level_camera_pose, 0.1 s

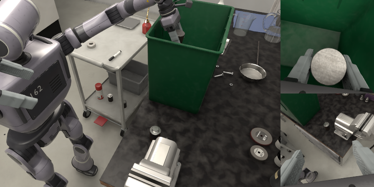R -267 358 362, 65 69 30, 40 2 -92, 94. L 172 517 828, 43 89 -16, -37 1 -93, 54. Camera 870, 0 72 69, 100 0 0
R433589341565569530540502408094 L543629457543589484463501407054

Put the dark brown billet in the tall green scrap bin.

R433589340565569530540502408094 L542640461533594487462501408044
